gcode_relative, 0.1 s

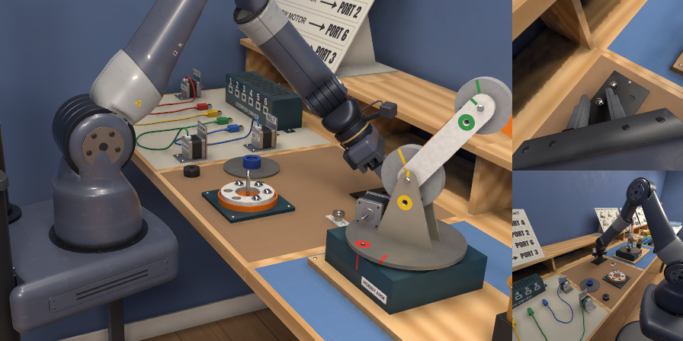R 574 -215 37, 42 -52 -74, -77 -63 0, 30. Camera -447 -1011 573, 60 71 -38, 77 -63 3

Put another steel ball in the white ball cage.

G91 G1 X-0.7 Y0.4 Z-4.0
